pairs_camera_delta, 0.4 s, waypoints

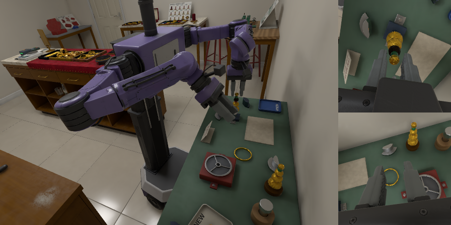R 197 4 575, 71 70 6, -50 56 -67, 30. L 302 -89 801, 13 80 58, 97 2 -24, 26. Base. Camera 578, -13 -80 -58

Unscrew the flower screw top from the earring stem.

R: position x=+0 y=+0 z=+0 | L: position x=+0 y=+0 z=+0 rotation rx=+7.9 ry=+50.4 rz=+36.6 | base forward=+0 left=+0 turn_left=+0.0
